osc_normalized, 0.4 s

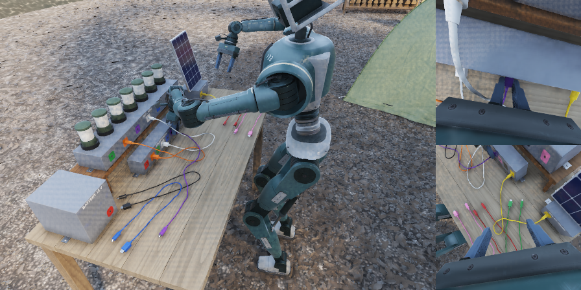R 414 -310 229, 20 43 -88, 91 -42 0, 75. L 550 56 48, 16 1 -99, -1 -100 -1, 17. Base. Camera -26 1058 813, 27 -75 -61, -95 -31 -5

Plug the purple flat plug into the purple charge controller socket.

[0.000, 0.000, 0.000, 0.000, 0.000, 0.000, -0.36, -0.043, 0.001, -0.001, 0.005, 0.022, 0.003, 1.00, 0.002, 0.000, -0.001]
